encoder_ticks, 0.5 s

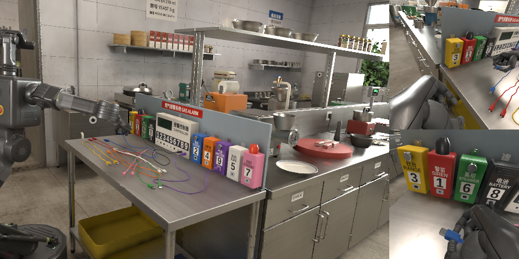R joints 50 80 -62 117 38 -49 101, 490 -358 55, 28 39 -88, 80 -60 -1, 4, tips 19 33 107, 18 58 109, 7 45 62, -10 43 55, -22 42 50. L joints 65 8 -31 57 79 -83 -3, 574 -17 134, -47 -47 -74, -71 70 0, 13, tips 15 -27 124, 15 -66 125, 6 -44 74, -10 -41 66, -21 -39 59. Torso joints 251. Base. Camera -1091 -1431 526, 92 34 -21, 36 -93 6
2617,2954,1346,3380,2485,1490,3199,4,19,33,107,18,58,109,7,45,62,-10,43,55,-22,42,50,2790,2135,1700,2696,2949,1105,2018,13,15,-27,124,15,-66,125,6,-44,74,-10,-41,66,-21,-39,59,251,0,0,2048

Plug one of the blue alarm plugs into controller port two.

2586,2975,1373,3393,2406,1232,3503,0,20,52,96,22,40,98,7,45,62,-10,43,55,-22,42,51,2791,2135,1700,2695,2949,1105,2017,13,15,-27,124,15,-67,125,6,-43,74,-10,-41,66,-21,-39,60,251,0,0,2048
